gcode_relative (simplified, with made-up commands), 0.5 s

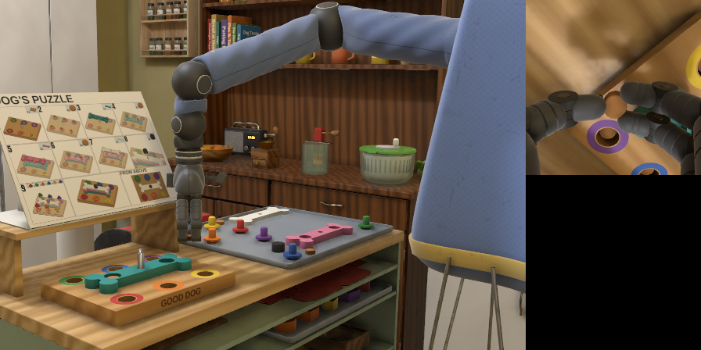R 748 39 959, 0 0 -100, -68 73 -1, 11, tips 0 -18 158, 15 15 159, -15 15 160. Base. Camera -245 1116 1338, 58 -80 -15, -81 -59 1

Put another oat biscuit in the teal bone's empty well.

G91 G1 X-15.9 Y80.4 Z-8.4 A-0.2 B0.1 C0.5 S0.0
